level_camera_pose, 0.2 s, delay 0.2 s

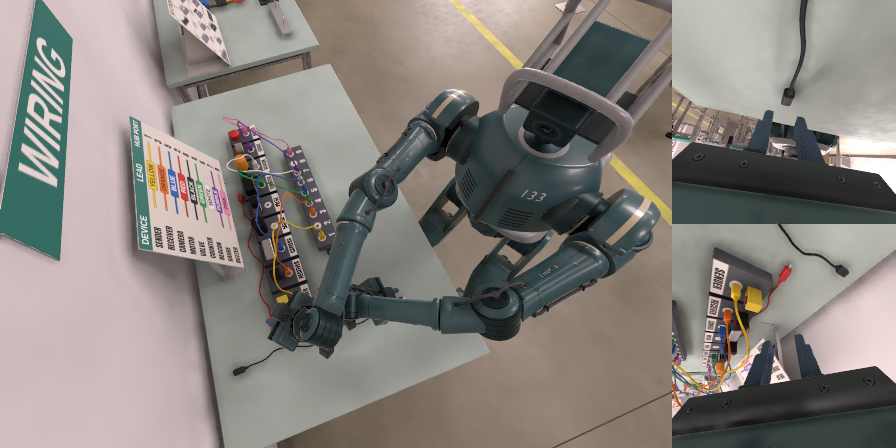R -174 754 168, -58 76 29, -45 0 -89, 30. L 129 889 240, 64 72 26, -38 0 93, 30. Base. Camera 1740, -4 88 47, 100 5 0
R456689292442576529455500411030 L532722310564572526462500593030 B500500500

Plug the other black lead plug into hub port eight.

R457689292442576529455500411030 L532730310564572526462500593030
